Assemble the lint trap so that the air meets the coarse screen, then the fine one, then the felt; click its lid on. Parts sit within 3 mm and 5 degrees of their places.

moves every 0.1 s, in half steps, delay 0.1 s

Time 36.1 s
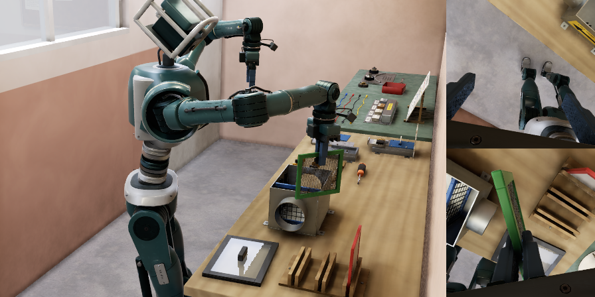C519 R579657663499600500535500406007e526601612 L530625785499600500506500400110e481585840

R492502587500538500500e533482553
R495500588500540500500e532480558
R495500588500540500500e530486558
R495500588502538499500e529488561
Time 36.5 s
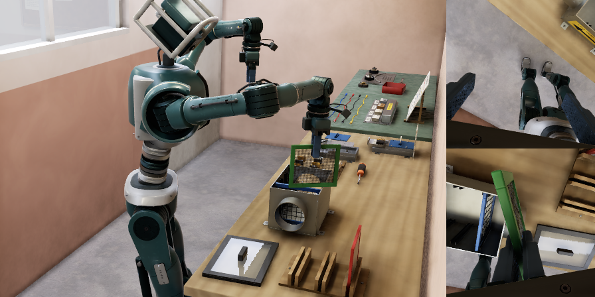C519 R578658680499600500511500401007e532599621 L530625785499600500506501400110e481585840

R494500586501538498500
R493500589499538498500
R493502591500538500500
R494506593500530500500
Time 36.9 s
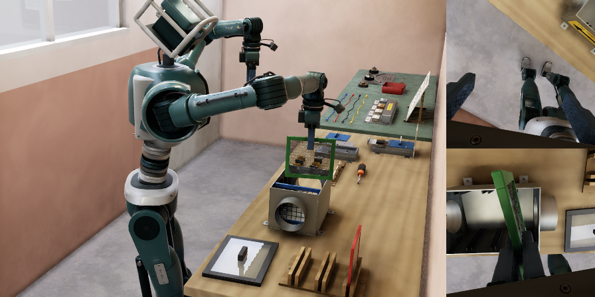C519 R576658702500600500479500402007e539596639 L530625785499600500506501400110e481585840

R495514588502520499500
R496522561
R498526532
R501518510500500500500
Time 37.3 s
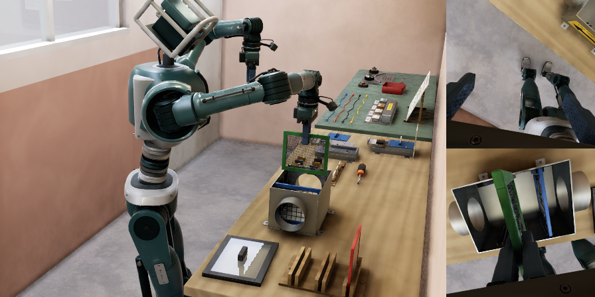C519 R575661717500600501467500406007e542597649 L530626785499600500506500400110e481585840

hold
hold
hold
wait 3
R498502501
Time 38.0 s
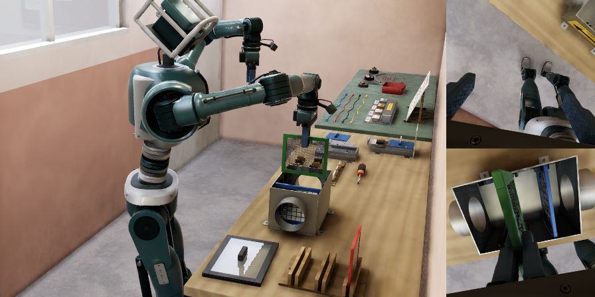C519 R575663718500600501467500406007e542598651 L530625785499600500506500400110e481585840

R496506499
R496510499
R498510499
R499510498
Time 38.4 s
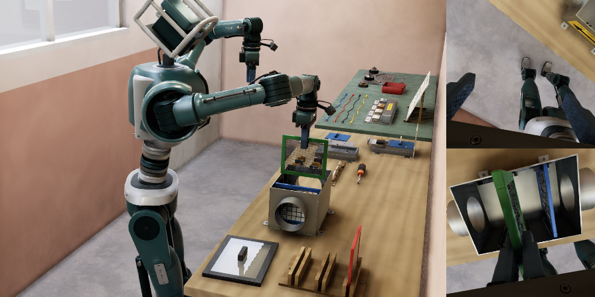C519 R574665718500600500467500406007e542599650 L530625785499600500506500400110e481585840

R500512500
R500512500
R500512500
R500510500
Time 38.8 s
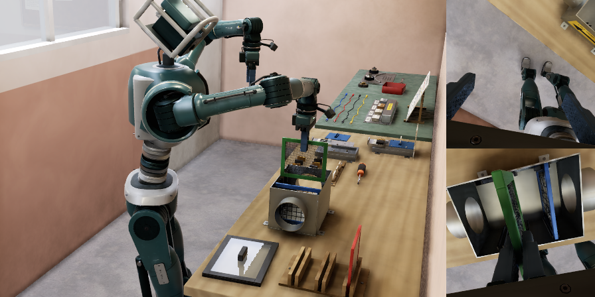C519 R575667718500600501467500406007e543600650 L530625785499600500506500400110e481585840

R500510500
R500512500
R500512500
R500510500
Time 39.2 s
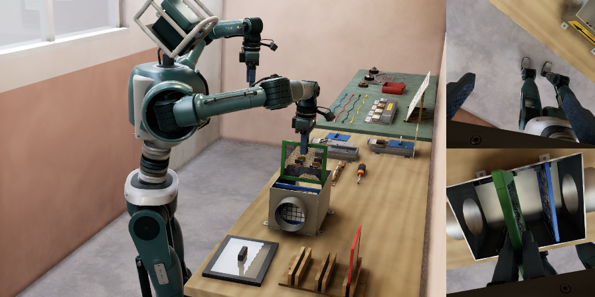C519 R574670718499600501467500406007e543601650 L530625785499600500506500400110e481585840

R500508500
hold
hold
hold
R500518500
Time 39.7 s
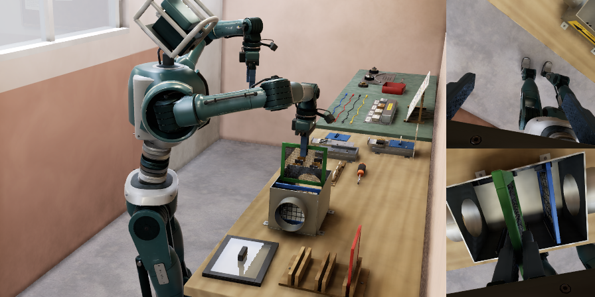C519 R575671718500600501467500406007e543602650 L530625785499600500506500400110e481585840

R500540500
R501564502
R502576501
R500584500
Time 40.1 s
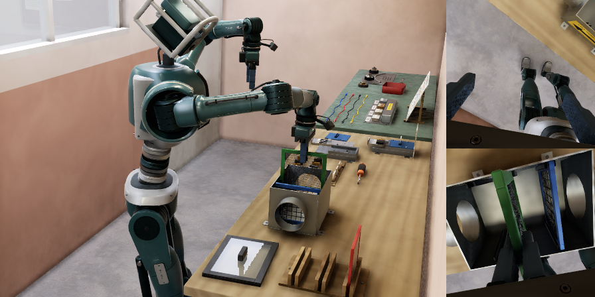C519 R575679718499600500467500406007e544606651 L530625785499600500506500400110e481585840

R500582500500500500500
R502574499e504532514
R502560501
R501542502
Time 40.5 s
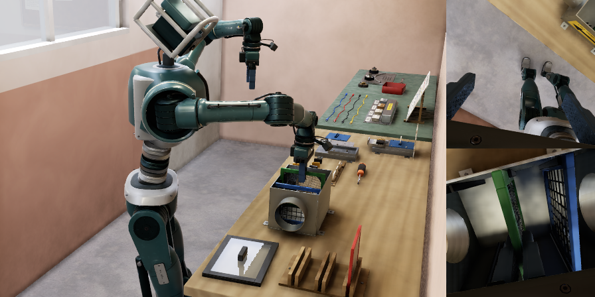C519 R575698718499600500467500406007e546616654 L530626785499600500506500400110e481585840

R500526500
R502512499500500500500
hold
hold
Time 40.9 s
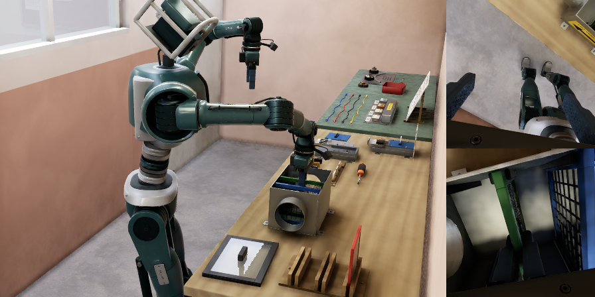C519 R575703718499600500467500406007e546618655 L529625785500600500506500400110e481585840

hold
R500500500
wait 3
R500500500500500500523
hold
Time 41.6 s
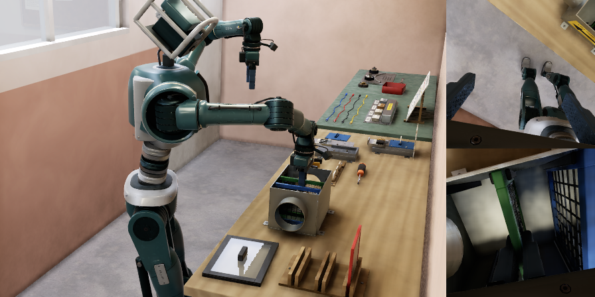C519 R575703718499600500467500406007e546618655 L530625785499600500506500400110e481585840

hold
hold
hold
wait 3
R500494500
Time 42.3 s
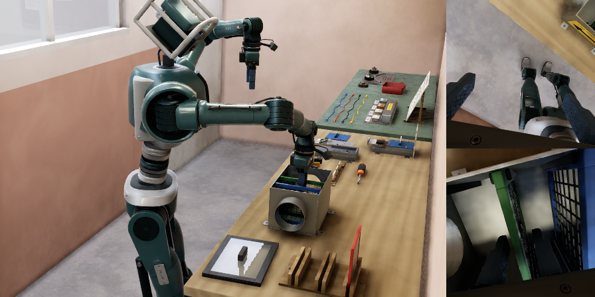C519 R575703718499600500467500406030e546618655 L530625785499600500506500400110e481585840

R500476500
R499450498
R501424496500498500500
R503412487500492500506
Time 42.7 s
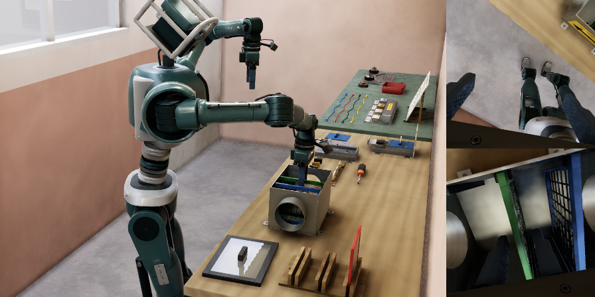C519 R575693718499600500468500405030e545613653 L530625785499600500506500400110e481585840

R508414469500480500500
R514432446499470502500
R520458430499464502500
R521480424500462500500
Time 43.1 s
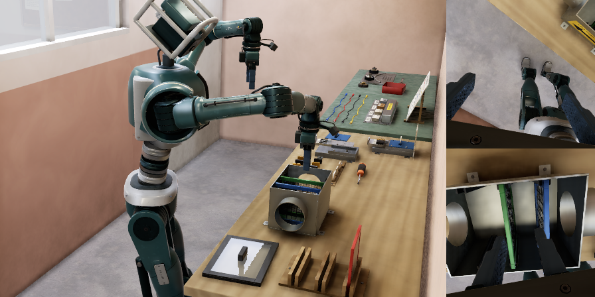C519 R577679709499600500483500401036e543606646 L530625785499600500506500400110e481585840

R523492423500462500500
R524496421500462500500
R524498421500462500500
R524500421500462500500
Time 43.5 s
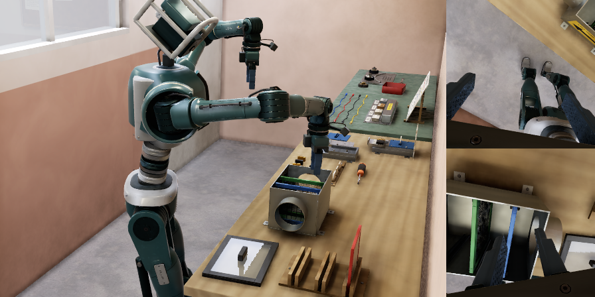C519 R582677693499600500511500401036e540606634 L530625785499600500506500400110e481585840

R524500421498462501500
R522498421498462501500
R524498421500460500500e479500460
R524498421500460500500
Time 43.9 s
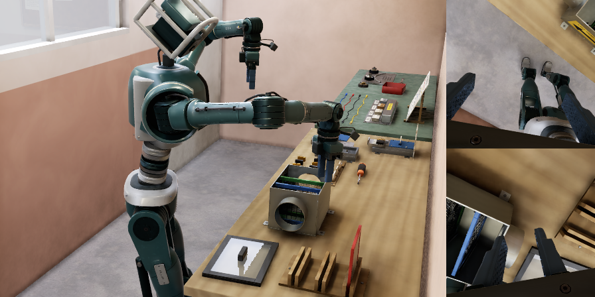C519 R588677674499600500542500409036e535608622 L530625785499600500506500400110e481585840

R524498421500462500500
R524498421500462500500
R524498421500462500500
R524498421500462500500
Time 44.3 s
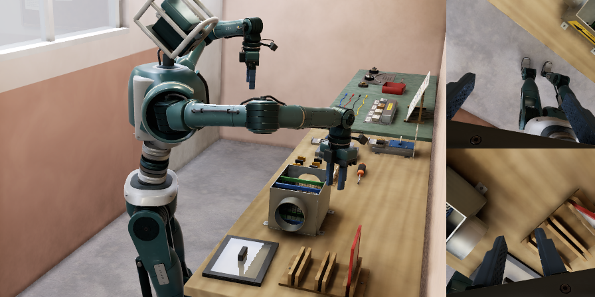C519 R593676656499600500566501425036e531610615 L530625785499600500506500400110e481585840

R524498421499462498500
R524498421499460498500
R522498421500460500500
R524498421500462500500
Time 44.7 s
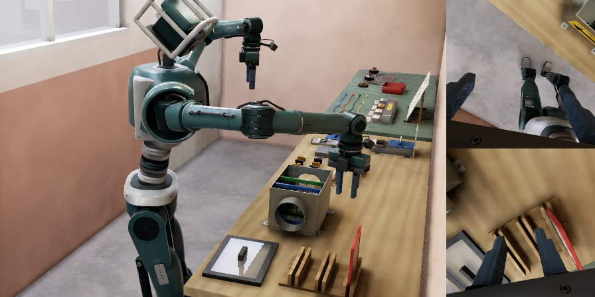C519 R598676639500600500585500447036e529612612 L530625785499600500506500400110e481585840

R526498418500464500500
R523498425500470500500
R519498439498482501500
R512498460498492501500
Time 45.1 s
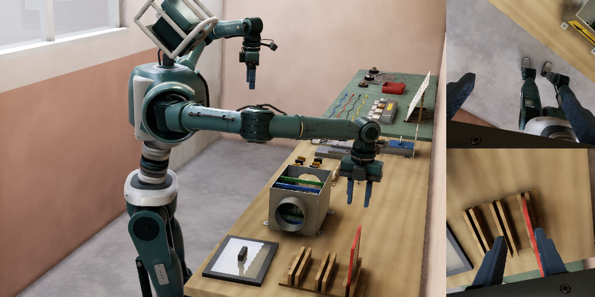C519 R603676623499600500594501465036e529614612 L530625785499600500506500400110e481585840

R505498482
R503500495
R500500500499500498500
R500500500
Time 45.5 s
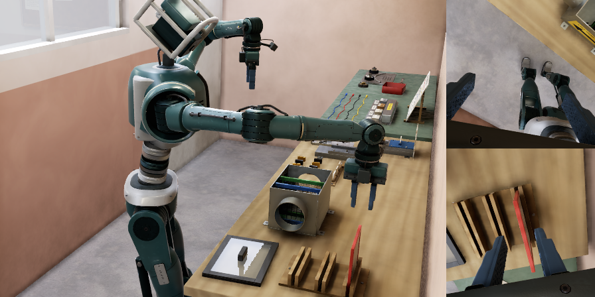C519 R604676621499600500594501466036e530614612 L530625785499600500506500400110e481585840

hold
R499506496
R496522486
R490544472
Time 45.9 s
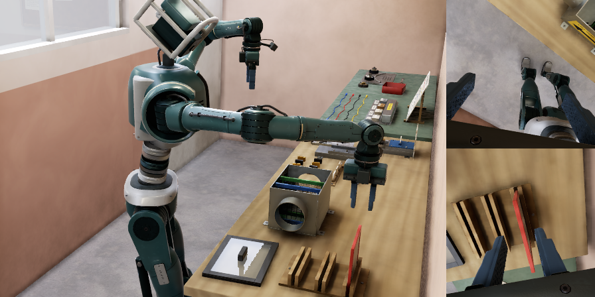C519 R603677620500600500594500466036e529615611 L530625785499600500506500400110e481585840

R485570459
R484584457500498500500
R487586466e496530493
R493574481500500500488
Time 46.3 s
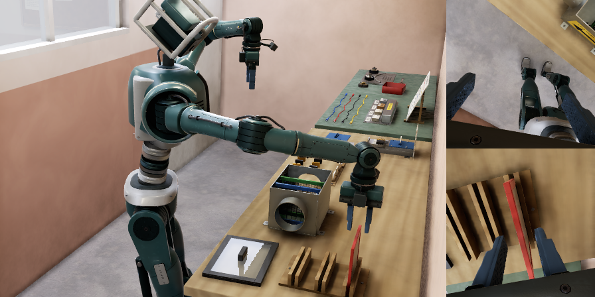C519 R600694612500600500594500467036e527621608 L530625785499600500506500400110e481585840

R498552494
R500532500
R501514502
R500504500
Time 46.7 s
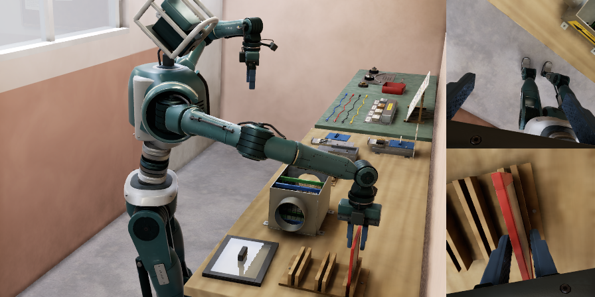C519 R600702611500600500594500467024e528625609 L530625785499600500506500400110e481585840

hold
R500500500500500500476
hold
hold
hold
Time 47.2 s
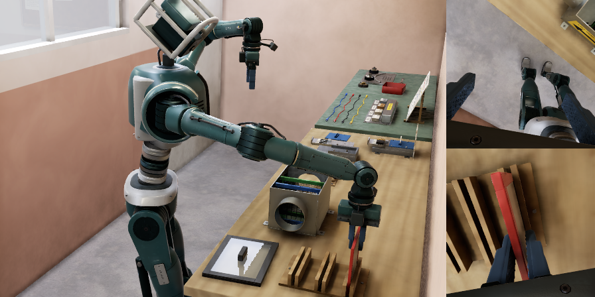C519 R600702611500600500594500467010e528625610 L530625785499600500506500400110e481585840

hold
hold
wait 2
R500482500
R500460500
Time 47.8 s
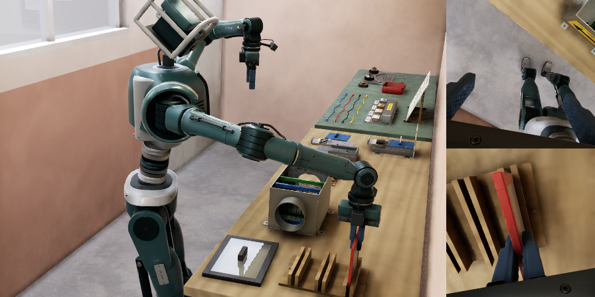C519 R600702611500600500594500467007e528625610 L530625785499600500506500400110e481585840

R500434500
R498416501
R499402502500504500500
R498396509500508500500
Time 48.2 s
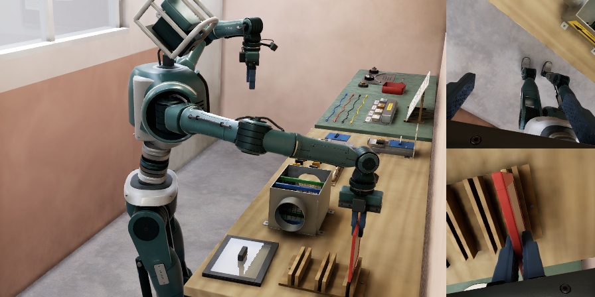C519 R600689611500600500594500467007e526619607 L530625785499600500506500400110e481585840

R496398522500518500500
R493406537500530500500
R490422556501536502500
R487436574501536502500e501464510
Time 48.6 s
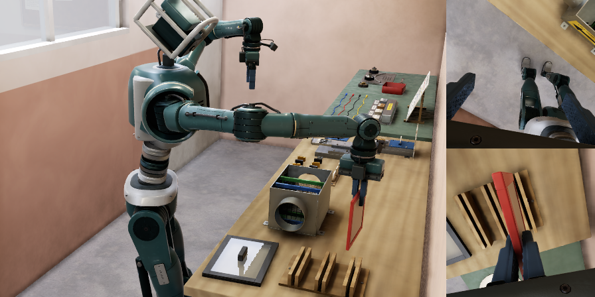C519 R599668615500600500589500454007e524611606 L530625785499600500506500400110e481585840

R484456587500536500500e503468512
R484474595500538500500
R485490599500538500500
R485496599502536499500
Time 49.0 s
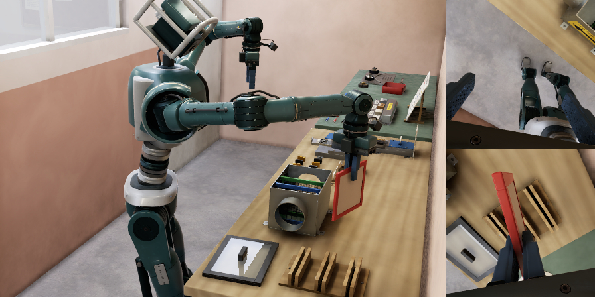C519 R596657636500600500571500429007e526604610 L529625785499600500506500400110e481585840

R483500600502536499500
R484500602500538500500
R485500599501538502500
R484502602502538501500e524484543
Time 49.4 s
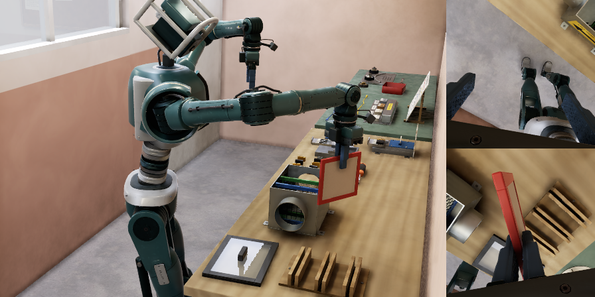C519 R593657655500600500552500415007e529602615 L530625785499600500506500400110e481585840

R483502600500538500500
R483500600500538500500
R485500599500536500500
R485500599502536499500
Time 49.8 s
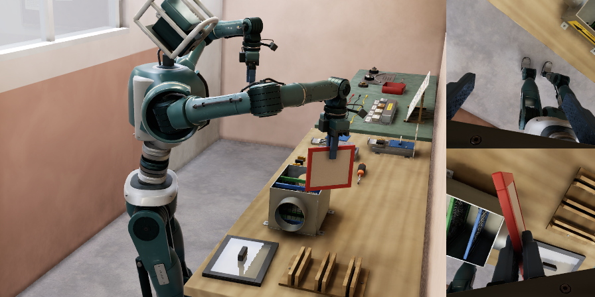C519 R589658676499600500527500404007e535599625 L530625785499600500506500400110e481585840

R483500600502538499500
R484500602500538500500
R486502601500538500500
R484502602500538500500
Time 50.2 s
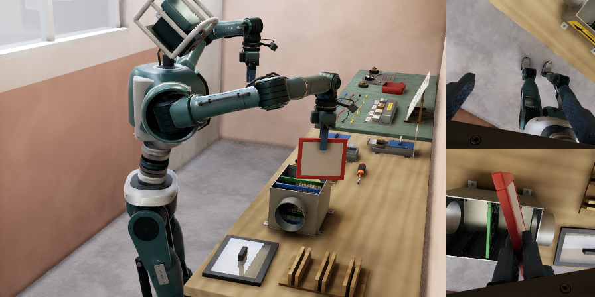C519 R586658698499600500500500400007e539598639 L530625785499600500506501400110e481585840

R483500600502536499500e509490580
R483500600502532499500
R485506597500524500500
R487514589500514500500
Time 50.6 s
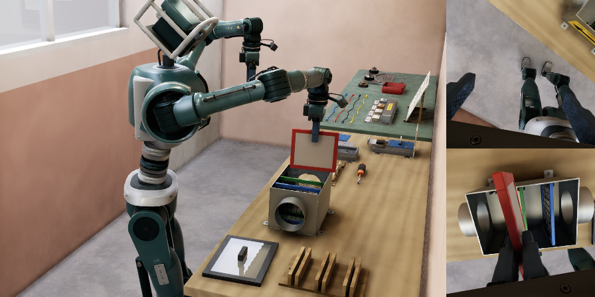C519 R583658719499600501474500404007e542596656 L530625785499600500506500400110e481585840

R493522558
R495526528502502499500
R498518507
R501506502500500500500
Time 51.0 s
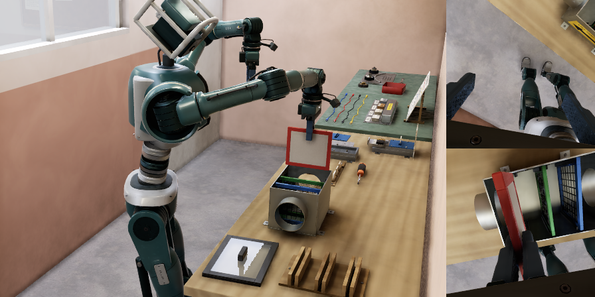C519 R580662733499600501467500406007e542599668 L530625785499600500506500400110e481585840

hold
hold
hold
hold
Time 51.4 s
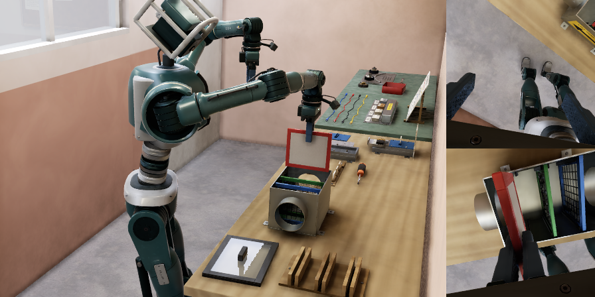C519 R581663733499600501467500406007e542600669 L530625785499600500506500400110e481585840

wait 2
R498502499
R498506499
R499510496
R499512498
R500512500
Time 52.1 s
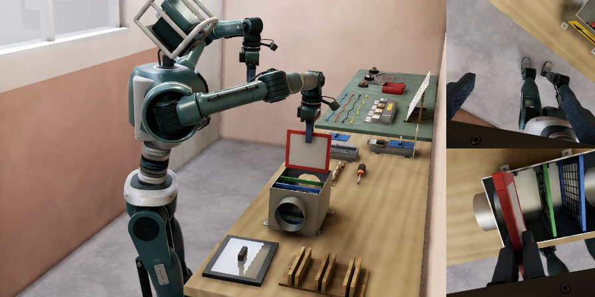C519 R580664733499600501467500406007e542600668 L530625785499600500506500400110e481585840

R500510500
R500510500
R500512500
R500512500
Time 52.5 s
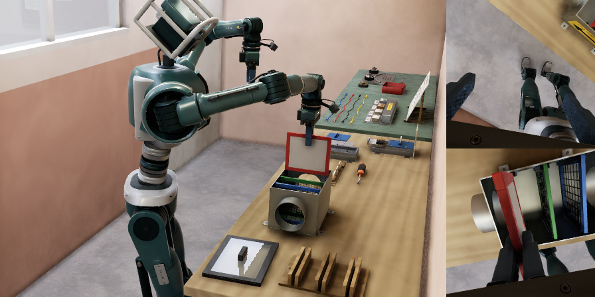C519 R580667733499600501467500406007e543602668 L530625785499600500506500400110e481585840

R500510500
R500510500
R500512500
R500512500
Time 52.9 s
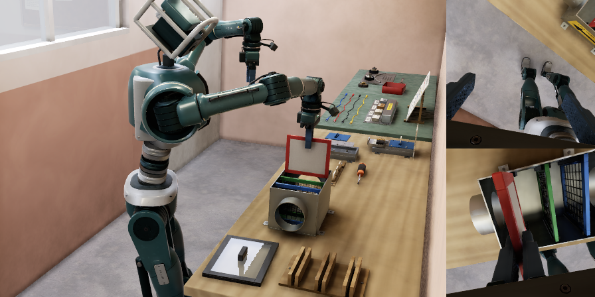C519 R580670733499600501467500406007e543603668 L530625785499600500506500400110e481585840

hold
hold
hold
R500518500
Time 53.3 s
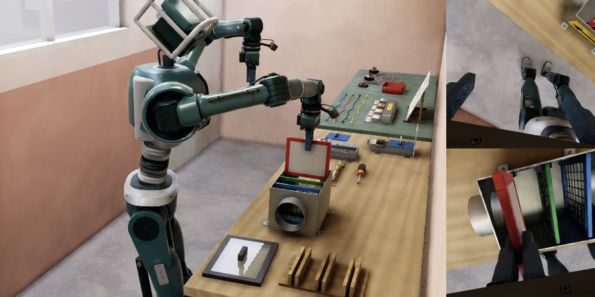C519 R580671733499600501467500406007e543603668 L530625785499600500506500400110e481585840

R500540500
R500564500
R500578500
R500584500
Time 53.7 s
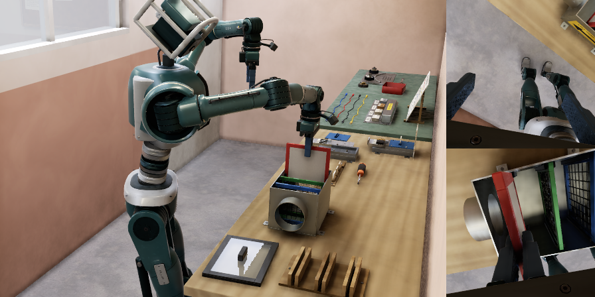C519 R580681733499600501467500406007e544610669 L530625785499600500506500400110e481585840

R502582499
R502574499
R500562500
R500542500
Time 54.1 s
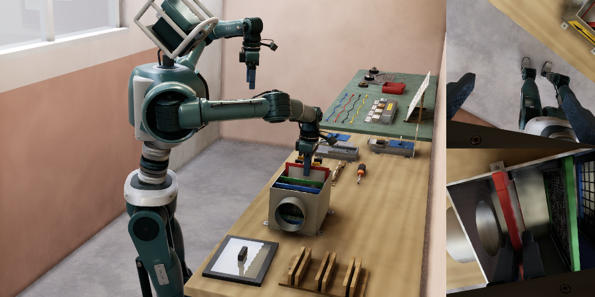C519 R580698733499600501467500406007e545619671 L530625785499600500506500400110e481585840

R500524500
R500510500
hold
hold
